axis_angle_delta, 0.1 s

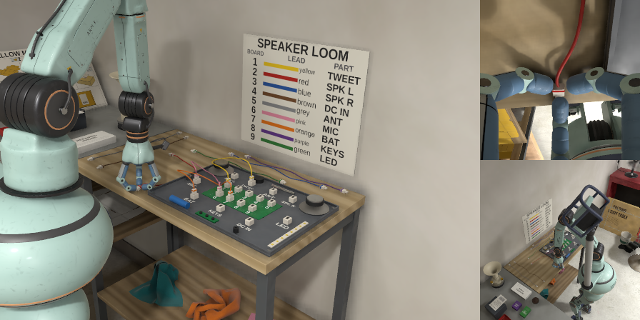R 283 102 4, -4 1 -100, -60 -80 2, 18, tips 0 -17 132, 14 8 132, -15 9 133. Base. Camera -412 -900 603, 69 61 -39, 67 -74 2

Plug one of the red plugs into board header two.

position: 0.0 0.0 0.0; rotation: 0.02 0.44 0.90 0.5; gripper: 1.8; thumb: 0.0 0.0 0.0; index: 0.1 0.1 0.0; middle: 0.0 0.0 0.0
base: 0.0 0.0 0.0
